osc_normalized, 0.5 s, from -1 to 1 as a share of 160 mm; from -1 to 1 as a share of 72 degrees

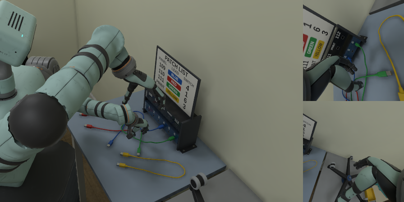R 405 0 1309, 0 0 -100, 100 0 0, 81, tips 13 -10 103, 18 89 104, 3 90 105. L 390 336 873, -14 23 -96, -84 -54 -1, 30, tips 13 -18 105, 20 -61 105, 5 -61 105. Base. Camera 420 -664 1824, 1 80 -61, 100 4 8

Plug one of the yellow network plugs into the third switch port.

[0.000, -0.006, 0.000, 0.000, 0.000, 0.000, -1.00, 0.000, 0.000, 0.000, 0.000, 0.000, 0.000, 0.000, 0.000, 0.000, -0.226, -0.285, -0.084, 0.000, -0.006, 0.480, 0.25, 0.000, 0.000, 0.000, 0.000, 0.000, 0.000, 0.000, 0.000, 0.000, 0.000, 0.000, 0.000]
